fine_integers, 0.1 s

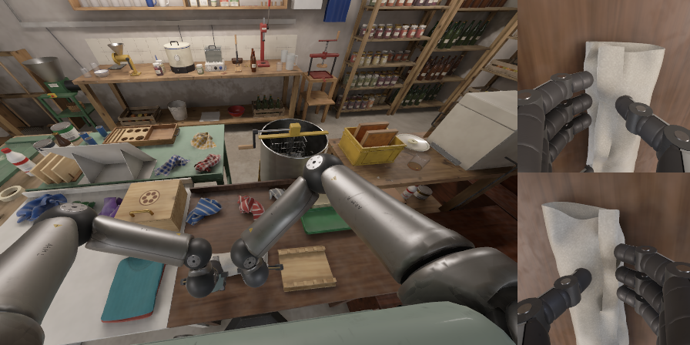R 336 -14 61, 30 -1 -95, -95 -1 -30, 22, tips 0 -21 145, 23 19 147, 0 19 147, -23 19 146. L 327 130 64, 30 0 -95, 95 0 30, 22, tips 0 21 145, 23 -19 147, 0 -19 147, -23 -19 147. Base. Camera 134 -7 817, 68 -8 -73, -11 -99 0
33585,-1361,6086,-20671,20506,-3303,2206,0,-2092,14469,2303,1863,14665,0,1884,14653,-2303,1932,14634,32747,12997,6405,20590,20511,3129,2155,0,2051,14511,2303,-1876,14684,0,-1874,14683,-2303,-1852,14670,0,0,0

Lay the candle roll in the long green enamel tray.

33905,-1535,6597,-21092,20911,-2619,2207,0,-2083,14472,2303,1877,14629,0,1897,14643,-2303,1881,14647,33088,13031,6904,20982,20910,2407,2191,0,2044,14516,2303,-1869,14673,0,-1902,14692,-2303,-1856,14647,10,1,0
